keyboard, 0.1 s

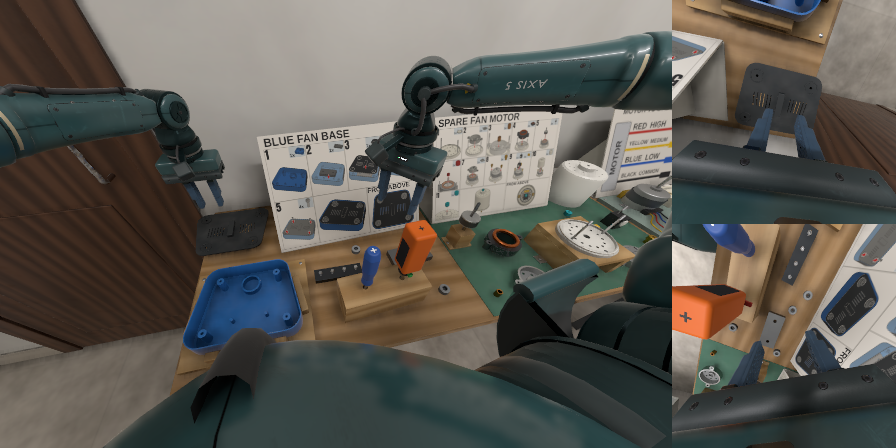R 127 298 356, 0 100 0, -77 0 64, 59. L -304 351 418, -1 100 0, -98 -1 -20, 32. Base. Head -19 46. Camera 502, 0 72 70, 100 0 0

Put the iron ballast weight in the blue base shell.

R> d8 f13 w1 e4 L> f15 w8
